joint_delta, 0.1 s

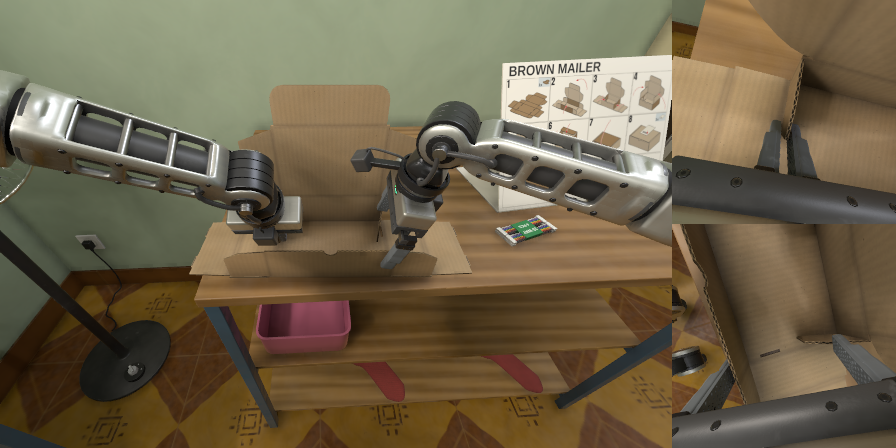R joints 77 36 -78 101 -105 80 -26, 487 -88 63, 22 21 -95, 98 -4 21, 110. L joints 107 25 -126 103 -112 55 88, 518 110 27, 46 1 -89, 2 -100 0, 9. Torso joints 330. Base. Head 0 42. Camera 122 0 410, 74 0 -67, 0 -100 0

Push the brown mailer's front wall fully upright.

R490490491473517507487499 L547519513532542520475509 B500500500
